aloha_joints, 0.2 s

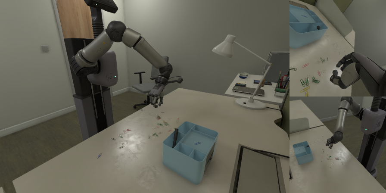R joints 130 -10 30 87 130 79 -25, 485 -50 109, 8 -5 -100, -13 -99 4, 4, tips 14 27 91, 15 51 92, 5 36 62, -8 34 55. Torso joints 680. Camera 774 -589 396, -53 77 -35, 83 56 -2
[2.271, -0.176, 0.527, 1.514, 2.262, 1.372, -0.430, 0.05, 0.014, 0.027, 0.091, 0.015, 0.051, 0.092, 0.005, 0.036, 0.062, -0.008, 0.034, 0.055, 0.680]

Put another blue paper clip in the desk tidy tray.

[2.234, -0.185, 0.628, 1.540, 2.350, 1.464, -0.169, 0.05, 0.014, 0.028, 0.091, 0.015, 0.051, 0.091, 0.005, 0.036, 0.062, -0.008, 0.034, 0.055, 0.681]
